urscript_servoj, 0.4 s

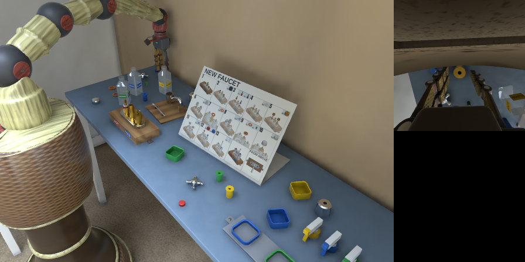R joints -23 68 12 36 0 64 25, 799 318 51, 0 -1 -100, -4 -100 1, 55. Torso joints 284. Base. Camera -104 -1052 809, 52 62 -59, 77 -64 0
servoj([-0.3931, 1.1851, 0.2055, 0.6336, -0.0051, 1.1109, 0.4306])
rq_move(148)
set_torso([0.284])
set_base([0.000, 0.000, 0.0000])

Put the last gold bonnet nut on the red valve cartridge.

servoj([-0.3930, 1.1964, 0.2075, 0.6303, -0.0059, 1.1015, 0.4318])
rq_move(169)
set_base([0.000, 0.000, 0.0002])
